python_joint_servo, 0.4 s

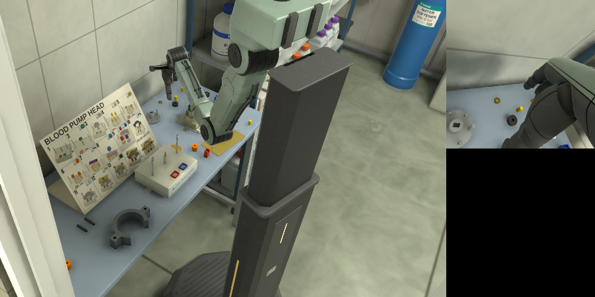R joints 11 14 101 -10 -79 16, 650 -132 144, 1 0 -100, 88 -47 1, 83, tips 20 -13 147, 20 125 148, 8 53 90, -13 48 80. Torso joints 784. Base. Camera -619 805 1257, 51 -53 -68, -66 -75 10
arm.servo_j([0.197, 0.240, 1.766, -0.182, -1.371, 0.275])
arm.gripper.move(0.083)
arm.move_thumb(0.020, -0.013, 0.147)
arm.move_index(0.020, 0.125, 0.148)
arm.move_middle(0.008, 0.053, 0.090)
arm.move_ring(-0.013, 0.048, 0.080)
torso.move(0.784)
base.move(0.000, 0.000, 0.000)

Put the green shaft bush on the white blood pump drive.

arm.servo_j([0.237, 0.265, 1.724, -0.174, -1.352, 0.265])
arm.gripper.move(0.076)
arm.move_thumb(0.020, -0.009, 0.148)
arm.move_index(0.020, 0.114, 0.150)
arm.move_middle(0.008, 0.053, 0.089)
